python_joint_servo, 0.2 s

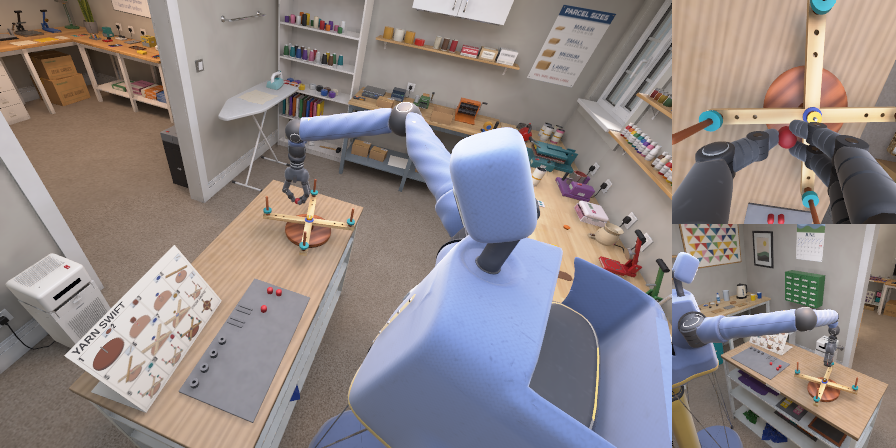R joints 106 40 -124 78 -72 17 -84, 879 -424 204, -4 -2 -100, -86 -51 5, 11, tips 0 -17 176, 15 16 177, -15 17 178. Torso joints 843. Base. Camera 89 475 1093, 40 -65 -65, -78 -61 13
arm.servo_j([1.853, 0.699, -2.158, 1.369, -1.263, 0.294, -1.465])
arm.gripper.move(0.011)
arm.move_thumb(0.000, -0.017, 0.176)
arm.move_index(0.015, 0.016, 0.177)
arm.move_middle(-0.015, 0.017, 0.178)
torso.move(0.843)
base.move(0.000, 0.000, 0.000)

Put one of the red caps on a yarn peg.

arm.servo_j([1.872, 0.705, -2.204, 1.283, -1.264, 0.328, -1.581])
arm.gripper.move(0.000)
arm.move_thumb(0.000, 0.010, 0.161)
arm.move_index(0.015, -0.006, 0.167)
arm.move_middle(-0.015, -0.007, 0.168)
